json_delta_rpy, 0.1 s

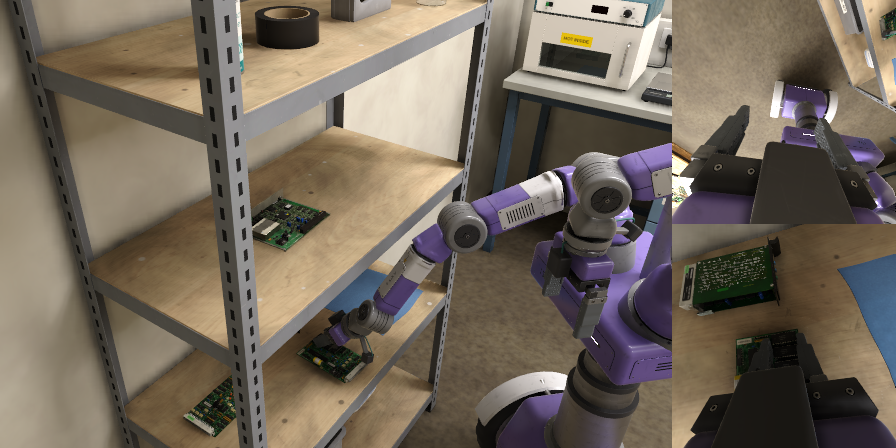R 631 -300 559, 46 -53 -71, -75 -66 0, 35. L 321 220 1047, 0 0 -100, 0 -100 0, 94. Camera 833 903 1687, -16 -83 -53, -98 18 1

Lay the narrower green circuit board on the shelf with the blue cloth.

{"right": {"position": {"x": 0.1, "y": 0.2, "z": -0.5}, "grip": 0.00}}
